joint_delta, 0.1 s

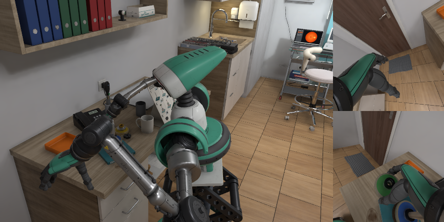R joints 107 56 -99 124 -118 52 -103, 490 -56 157, -6 35 -94, 99 17 -1, 82, tips 15 -1 125, 24 95 126, 6 96 125, -10 43 55, -22 42 50. L joints -48 75 105 113 95 -98 8, 354 480 373, 0 0 -100, -100 0 0, 96, tips 15 12 123, 21 -106 124, 4 -106 125, -13 -107 122, -28 -104 102. Torso joints 190. Base. Camera 12 1020 914, 12 -88 -46, -99 -15 3

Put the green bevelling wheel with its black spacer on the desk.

R451431469474368510634485t502531499i499487501m500481499r500499500l501500500 L500499499501500501500500 B500500500
